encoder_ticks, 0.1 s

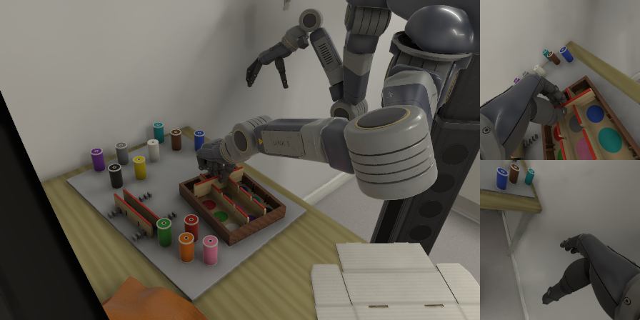R joints 94 9 -54 137 31 -108 -20, 324 -316 112, 0 0 -100, 100 0 0, 96, tips 15 -12 123, 21 106 124, 4 106 125, -13 107 122, -28 104 102. L joints 61 90 -117 110 81 -20 1, 440 137 66, 6 -11 -99, -64 76 -13, 0, tips 15 -39 124, 24 -53 125, 6 -52 125, -10 -42 56, -22 -42 51. Torso joints 571. Base. Camera 384 872 627, 1 -82 -57, -100 -5 5
3123,2147,1435,3602,2399,823,1815,96,15,-12,123,21,106,124,4,106,125,-13,107,122,-28,104,102,2741,3076,716,3301,2969,1818,2059,0,15,-39,124,24,-53,125,6,-52,125,-10,-42,56,-22,-42,51,571,0,0,2048

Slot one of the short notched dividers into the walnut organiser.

3122,2147,1435,3602,2399,823,1816,96,15,-12,123,21,106,124,4,106,125,-13,107,122,-28,104,102,2730,3068,706,3287,2963,1817,2067,0,17,-60,115,21,-43,121,5,-42,120,-10,-42,56,-22,-42,51,571,0,0,2048
